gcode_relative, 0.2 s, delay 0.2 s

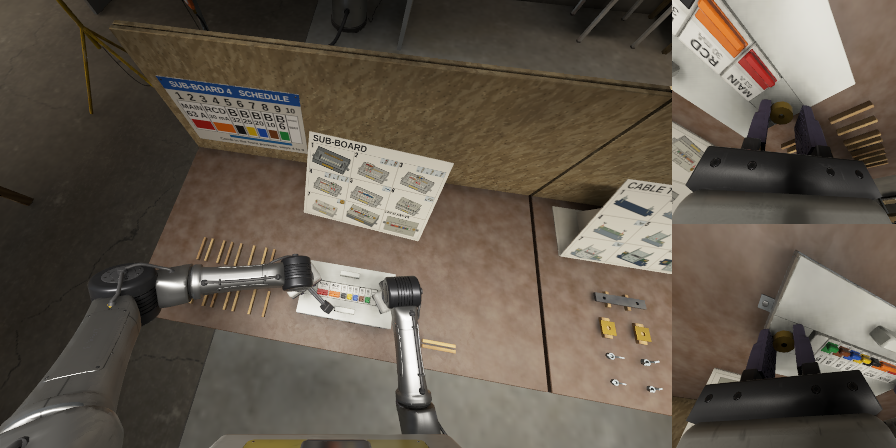R 289 -151 88, -1 0 -100, -42 91 1, 25. L 333 92 89, 0 -1 -100, -56 83 -1, 32. Base. Head 0 69. Camera 216 0 891, 36 0 -93, 0 -100 0

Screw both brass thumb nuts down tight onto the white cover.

T1 G91 G1 X0.0 Y0.0 Z0.0 A0.0 B0.0 C0.0 S15.4
T2 G91 G1 X0.1 Y0.1 Z0.5 A0.0 B0.1 C6.5 S32.3
